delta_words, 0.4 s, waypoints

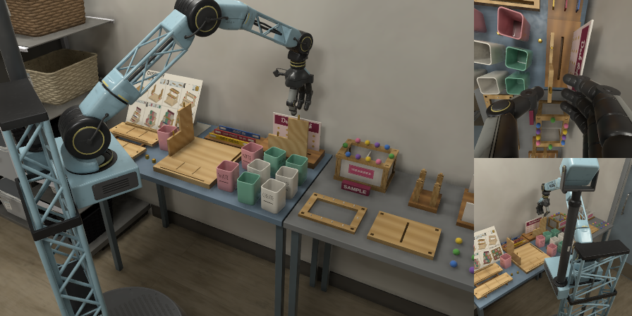R 221 757 1627, 2 100 4, 49 -5 87, 32, tips 0 -29 175, 30 27 178, 0 26 178, -30 27 178. Base. Camera 1020, -2 52 85, 100 3 0

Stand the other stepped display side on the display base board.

R left 1 down 6 tipaway 0 close 1t500500500i500500500m500500500r500500500 B500500500
